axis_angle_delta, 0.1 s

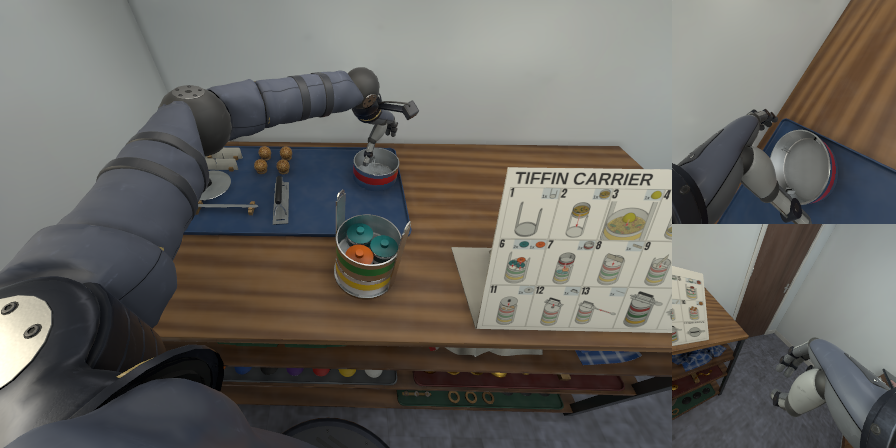R 208 -550 323, 35 -1 -94, 80 -52 30, 26, tips 15 26 124, 24 67 125, 6 67 125, -10 40 66, -21 39 59. L 738 263 102, 0 0 -100, -100 2 0, 96, tips 15 31 112, 21 -124 112, 4 -125 114, -12 -125 109, -29 -120 89. Head 30 49. Camera 118 39 544, 57 33 -75, 50 -87 0

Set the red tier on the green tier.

right position: 0.0 0.0 0.0; rotation: -0.01 0.04 1.00 0.1; thumb: 0.0 0.0 0.0; index: 0.0 -0.1 0.0; middle: 0.0 0.0 0.1; ring: 0.0 0.0 0.0; little: 0.0 0.0 0.0
left position: 0.0 0.0 0.0; rotation: -0.05 0.10 -0.99 0.4; thumb: 0.0 0.0 0.0; index: 0.0 0.0 0.0; middle: 0.0 0.0 0.0; ring: 0.0 0.0 0.0; little: -0.1 0.0 -0.1
